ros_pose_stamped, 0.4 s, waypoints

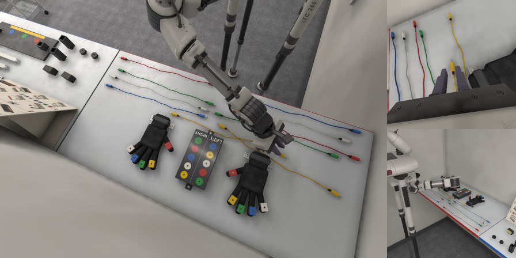R 646 287 895, 3 68 -73, 100 -5 0, 20. Base. Camera 873 119 1534, -21 -21 -95, -50 86 -7
pose: {position: {x: 0.6464, y: 0.2870, z: 0.8955}, orientation: {x: -0.674, y: -0.641, z: -0.265, w: 0.254}}
gripper: {position: 0.0204}
base: {forward: 0.0000, left: 0.0000, turn_left: 0.000}

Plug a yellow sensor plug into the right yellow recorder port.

pose: {position: {x: 0.6480, y: 0.3070, z: 0.8662}, orientation: {x: -0.674, y: -0.632, z: -0.280, w: 0.261}}
